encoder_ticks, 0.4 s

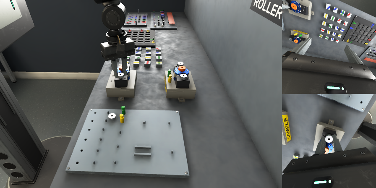R joints 102 5 -111 94 -69 11 64, 509 -52 89, 0 0 -100, -91 -42 0, 24. L joints 132 15 -131 76 -75 46 143, 590 229 331, 0 0 -100, 0 100 0, 110. Torso joints 759. Base. Camera 573 -645 449, 2 79 -62, 100 -3 -2
3212,2110,780,3121,1264,2170,2774,24,3553,2217,563,2918,1200,2567,3674,110,759,0,0,2048

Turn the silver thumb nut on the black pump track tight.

3206,2114,794,3123,1250,2164,3440,0,3555,2218,564,2919,1199,2567,3675,110,758,0,0,2048
